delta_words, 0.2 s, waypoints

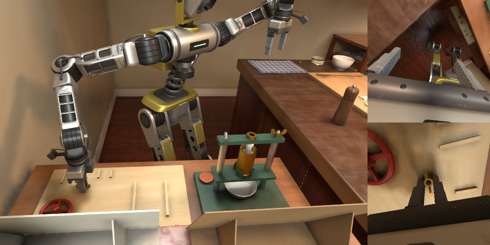R -320 681 624, 0 100 0, -11 0 99, 18. L 405 292 1079, 0 100 0, -69 0 -72, 110. Base. Camera 703, 3 54 84, 100 -5 0

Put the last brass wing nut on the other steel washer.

R up 10 close 8 L right 0 B500500500
